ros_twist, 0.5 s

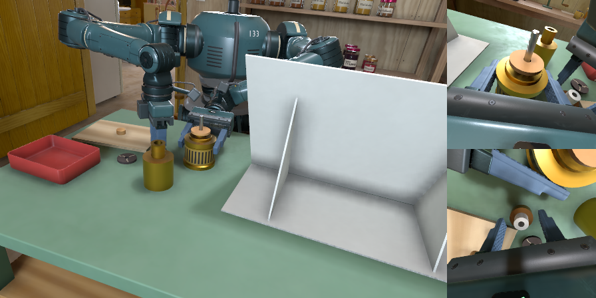R 476 -229 26, 0 -1 -100, 96 28 0, 58. L 522 -132 52, 90 -36 -24, -37 -93 0, 74. Base. Camera 1154 -183 364, -88 15 -45, 13 99 9

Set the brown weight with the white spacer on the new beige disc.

right_twist: {linear: {x: 0.000, y: -0.001, z: -0.018}, angular: {x: 0.00, y: 0.00, z: 0.02}}
right_gripper: {position: 0.037}
left_twist: {linear: {x: 0.000, y: 0.000, z: 0.000}, angular: {x: 0.00, y: 0.00, z: 0.00}}
left_gripper: {position: 0.063}
cmd_vel: {linear: {x: 0.000, y: 0.000}, angular: {z: 0.000}}
